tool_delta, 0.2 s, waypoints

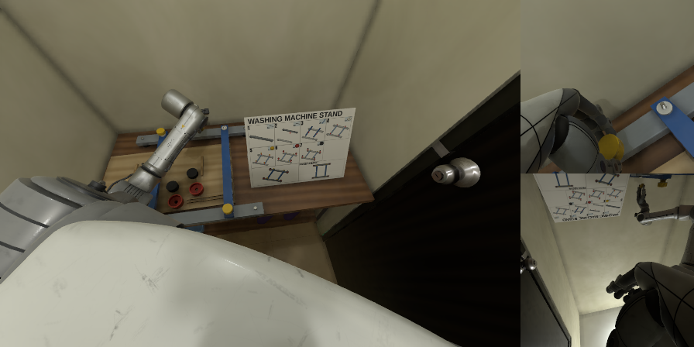R 281 526 -151, 49 -82 28, -60 -9 80, 104, tips 9 -10 133, 25 112 135, 7 113 135, -11 113 131. L -277 599 620, -1 100 0, 17 0 -99, 28, tips 15 -29 134, 26 -72 135, 7 -73 135, -11 -47 60. Base. Camera 718, 0 85 53, 100 0 0

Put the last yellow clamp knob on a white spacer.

R500500500t500500500i500500500m500500500r500500500 L549471494501500505485t502470489i498516495m499516494r500500500 B500500500
